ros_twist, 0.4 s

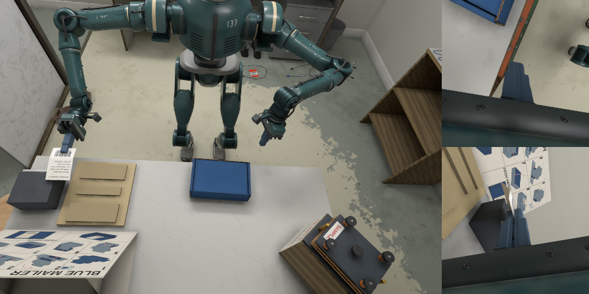R 532 -495 911, 100 3 1, -1 -1 100, 0. L 462 207 914, 20 -14 -97, -97 -17 -18, 0. Base. Camera 966 -38 1687, -52 9 -85, 1 99 10

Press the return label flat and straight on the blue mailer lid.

right_twist: {linear: {x: 0.003, y: 0.265, z: 0.001}, angular: {x: 0.00, y: -0.01, z: -0.05}}
right_gripper: {position: 0.000}
left_twist: {linear: {x: 0.003, y: -0.001, z: 0.000}, angular: {x: 0.00, y: 0.00, z: 0.00}}
left_gripper: {position: 0.000}
cmd_vel: {linear: {x: 0.000, y: 0.000}, angular: {z: 0.000}}
